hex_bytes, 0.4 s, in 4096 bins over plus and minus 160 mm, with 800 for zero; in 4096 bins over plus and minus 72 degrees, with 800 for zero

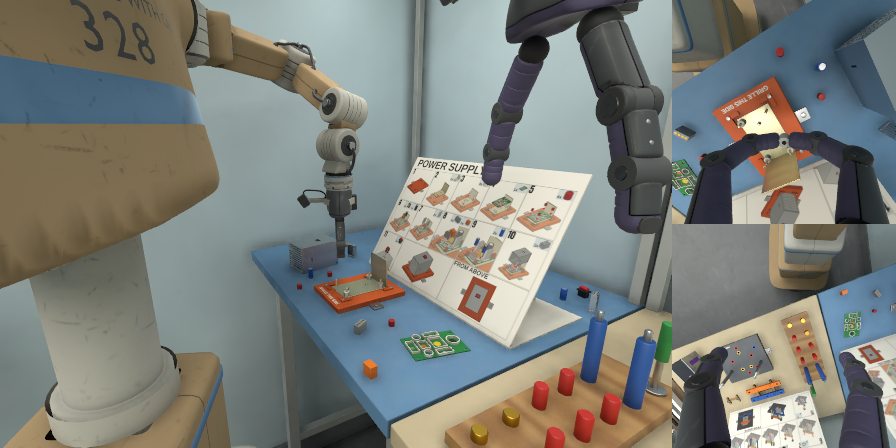R 142 41 243, 0 100 0, -6 0 100, 126, tips 0 -74 146, 0 74 147. L 3 274 728, 0 100 0, -1 0 100, 6, tips 0 12 129, 0 -11 130. Base. Camera 350, -1 27 96, 100 3 0

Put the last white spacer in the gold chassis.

8008008008008008000008008008008008008008746E197F7F87FC858FFF800800800800800800800800800
